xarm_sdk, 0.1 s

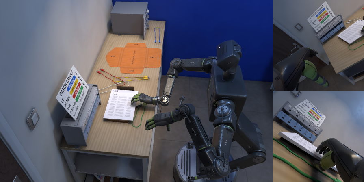R 595 -71 31, 76 1 -65, 65 1 76, 30, tips 15 24 124, 21 69 125, 4 69 125, -12 70 122, -27 72 109. L 395 302 273, 18 0 -98, -98 0 -18, 96, tips 15 12 123, 21 -106 124, 4 -106 125, -13 -107 122, -28 -104 102. Base. Camera 344 1147 1351, 14 -71 -69, -99 -15 -4
right.set_servo_cartesian([595.4, -71.2, 31.2, 130.4, 0.2, 90.9])
right.set_gripper_position(265)
right.move_thumb(14.9, 24.3, 124.3)
right.move_index(21.0, 69.2, 125.3)
right.move_middle(4.1, 69.2, 125.2)
right.move_ring(-12.4, 70.1, 121.8)
right.move_little(-27.3, 72.0, 109.3)
left.set_servo_cartesian([395.1, 302.5, 273.4, -169.6, -0.1, -90.0])
left.set_gripper_position(850)
left.move_thumb(15.0, 12.3, 123.0)
left.move_index(21.1, -105.9, 124.2)
left.move_middle(4.0, -106.4, 125.5)
left.move_ring(-12.6, -106.9, 121.5)
left.move_little(-28.1, -104.4, 102.2)
base.move(0.0, 0.0, 0.0)

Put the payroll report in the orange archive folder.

right.set_servo_cartesian([605.5, -71.0, 32.0, 130.4, 0.1, 90.9])
right.set_gripper_position(267)
right.move_thumb(15.0, 24.0, 124.3)
right.move_index(21.0, 69.8, 125.5)
right.move_ring(-12.5, 70.3, 121.8)
right.move_little(-27.2, 71.9, 109.3)
left.set_servo_cartesian([395.3, 302.3, 273.4, -169.6, -0.1, -90.0])
left.move_thumb(15.0, 12.0, 123.1)
left.move_index(21.1, -105.6, 124.2)
left.move_middle(4.0, -105.9, 125.2)
base.move(0.0, -0.2, 0.0)
